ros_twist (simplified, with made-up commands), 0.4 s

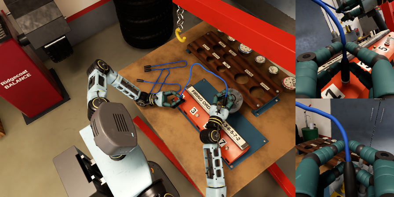R 595 7 241, 86 51 1, 51 -86 6, 1, tips 19 -6 131, 19 12 131, -19 7 129, -19 -2 126. L 452 173 124, 65 -70 28, -60 -71 -38, 2, tips 18 8 131, 19 -11 132, -19 -12 131, -19 13 131. Base. Camera 81 -326 1215, 19 48 -86, 83 -55 -12

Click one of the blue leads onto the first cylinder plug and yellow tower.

right_twist: {linear: {x: -0.009, y: -0.008, z: 0.011}, angular: {x: -0.04, y: 0.06, z: 0.02}}
right_gripper: {position: 0.000}
right_thumb: {thumb_x: 0.000, thumb_y: 0.000, thumb_z: 0.000}
right_index: {index_x: 0.000, index_y: 0.000, index_z: 0.000}
right_middle: {middle_x: 0.000, middle_y: 0.000, middle_z: -0.003}
right_ring: {ring_x: 0.000, ring_y: 0.000, ring_z: 0.000}
left_twist: {linear: {x: -0.001, y: 0.000, z: 0.000}, angular: {x: 0.00, y: 0.00, z: 0.00}}
left_gripper: {position: 0.000}
left_thumb: {thumb_x: 0.000, thumb_y: 0.000, thumb_z: 0.000}
left_index: {index_x: 0.000, index_y: 0.000, index_z: 0.000}
left_middle: {middle_x: 0.000, middle_y: 0.000, middle_z: 0.000}
left_ring: {ring_x: 0.000, ring_y: 0.000, ring_z: 0.000}
cmd_vel: {linear: {x: 0.000, y: 0.000}, angular: {z: 0.000}}
